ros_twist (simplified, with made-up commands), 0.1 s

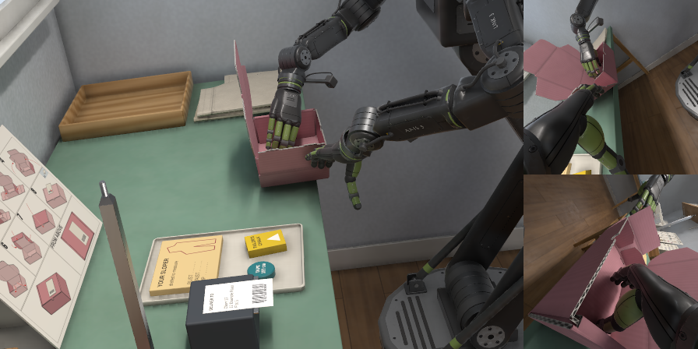R 453 -60 797, 40 5 -91, -6 100 3, 80, tips 13 0 124, 19 95 125, 4 95 125, -13 96 122, -27 96 106. L 339 251 833, 21 -5 -98, -28 95 -11, 96, tips 15 36 106, 21 -129 107, 4 -130 108, -12 -131 104, -31 -125 83. Base. Camera 416 1632 1598, 5 -89 -46, -99 1 -14

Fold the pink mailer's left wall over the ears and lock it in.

right_twist: {linear: {x: 0.000, y: 0.000, z: 0.000}, angular: {x: 0.00, y: 0.00, z: 0.00}}
right_gripper: {position: 0.080}
right_thumb: {thumb_x: 0.000, thumb_y: 0.000, thumb_z: 0.000}
right_index: {index_x: 0.000, index_y: 0.000, index_z: 0.000}
right_middle: {middle_x: 0.000, middle_y: 0.000, middle_z: 0.000}
right_ring: {ring_x: 0.000, ring_y: 0.000, ring_z: 0.000}
right_little: {little_x: 0.000, little_y: 0.000, little_z: 0.000}
left_twist: {linear: {x: 0.057, y: -0.015, z: 0.114}, angular: {x: 0.05, y: 0.03, z: -0.29}}
left_gripper: {position: 0.096}
left_thumb: {thumb_x: 0.000, thumb_y: 0.000, thumb_z: 0.000}
left_index: {index_x: 0.000, index_y: 0.000, index_z: 0.000}
left_middle: {middle_x: 0.000, middle_y: 0.000, middle_z: 0.000}
left_ring: {ring_x: 0.000, ring_y: 0.000, ring_z: 0.000}
left_little: {little_x: 0.000, little_y: 0.000, little_z: 0.000}
cmd_vel: {linear: {x: 0.000, y: 0.000}, angular: {z: 0.00}}
